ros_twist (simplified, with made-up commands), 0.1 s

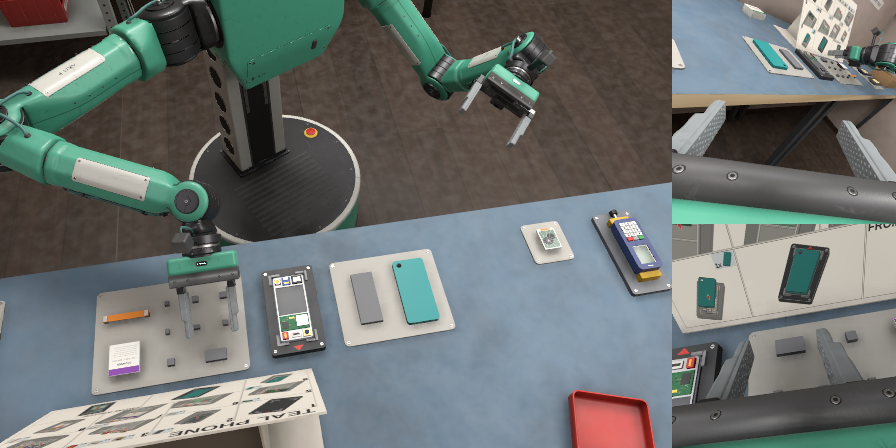R 657 -500 879, 75 -37 -54, -44 -90 0, 62. L 615 176 914, 36 -92 -19, -85 -40 34, 110. Base. Camera 1087 -582 1755, -45 35 -82, 60 80 2

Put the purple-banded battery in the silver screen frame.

right_twist: {linear: {x: -0.083, y: -0.189, z: -0.002}, angular: {x: 0.00, y: 0.00, z: 0.00}}
right_gripper: {position: 0.062}
left_twist: {linear: {x: 0.000, y: 0.000, z: 0.000}, angular: {x: 0.00, y: 0.00, z: 0.00}}
left_gripper: {position: 0.110}
cmd_vel: {linear: {x: 0.000, y: 0.000}, angular: {z: 0.00}}
